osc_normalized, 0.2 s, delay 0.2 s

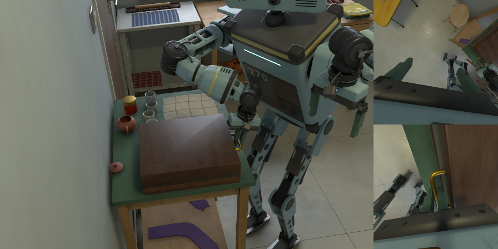R 292 27 62, 16 -10 -98, 84 -51 19, 10. L 354 416 404, 0 0 -100, 0 -100 0, 110. Base. Camera 1104 803 998, -47 -64 -60, -78 63 -6

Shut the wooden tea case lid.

[0.002, 0.002, 0.000, -0.004, -0.002, 0.000, 0.55, 0.000, 0.000, 0.000, 0.000, 0.000, 0.000, -1.00, 0.000, 0.000, 0.000]
